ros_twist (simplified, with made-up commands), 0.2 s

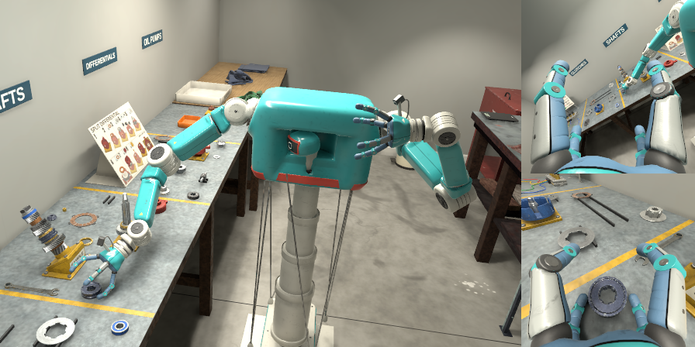R 553 -624 45, 76 -50 -43, -64 -42 -64, 100, tips 0 -57 124, 58 0 123, 0 56 123, -56 0 123. L 416 116 566, 2 -99 -14, -99 -4 12, 126, tips 0 73 123, 73 0 123, 0 -73 123, -73 0 123. Base. Camera 1548 -7 957, -90 -10 -43, -14 99 6

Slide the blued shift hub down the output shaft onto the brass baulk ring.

right_twist: {linear: {x: 0.000, y: 0.000, z: 0.000}, angular: {x: 0.00, y: 0.00, z: 0.00}}
right_gripper: {position: 0.101}
right_thumb: {thumb_x: 0.000, thumb_y: 0.015, thumb_z: 0.001}
right_index: {index_x: -0.013, index_y: 0.000, index_z: 0.000}
right_middle: {middle_x: 0.000, middle_y: -0.015, middle_z: 0.000}
right_ring: {ring_x: 0.009, ring_y: 0.000, ring_z: 0.001}
left_twist: {linear: {x: 0.000, y: 0.000, z: 0.000}, angular: {x: 0.00, y: 0.00, z: 0.00}}
left_gripper: {position: 0.126}
left_thumb: {thumb_x: 0.000, thumb_y: 0.000, thumb_z: 0.000}
left_index: {index_x: 0.000, index_y: 0.000, index_z: 0.000}
left_middle: {middle_x: 0.000, middle_y: 0.000, middle_z: 0.000}
left_ring: {ring_x: 0.000, ring_y: 0.000, ring_z: 0.000}
cmd_vel: {linear: {x: 0.000, y: 0.000}, angular: {z: 0.00}}
